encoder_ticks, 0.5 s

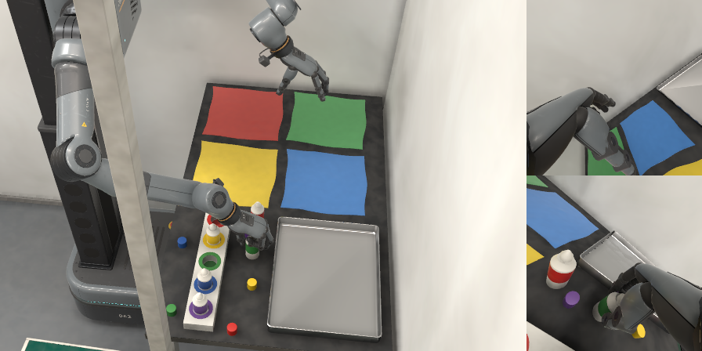R joints 3 61 -45 92 14 -26 58, 502 -382 59, 1 0 -100, 100 0 1, 33, tips 17 20 124, 26 70 125, 6 70 125, -13 40 67. L joints 79 29 -68 81 -132 77 -111, 602 -75 345, 0 0 -100, -100 0 0, 96, tips 17 13 122, 29 -106 123, 6 -107 125, -18 -107 121. Torso joints 842. Base. Camera 587 -1446 1492, -4 68 -74, 100 9 2
2078,2746,1541,3090,2211,1752,2705,33,17,20,124,26,70,125,6,70,125,-13,40,67,2942,2376,1279,2964,548,2926,785,96,17,13,122,29,-106,123,6,-107,125,-18,-107,121,842,0,0,2048

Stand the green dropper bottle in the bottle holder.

2079,2746,1541,3090,2211,1752,2705,16,18,36,120,25,61,123,6,63,122,-13,40,61,2942,2376,1279,2964,548,2926,785,96,17,13,122,29,-106,123,6,-107,125,-18,-107,121,842,0,0,2048
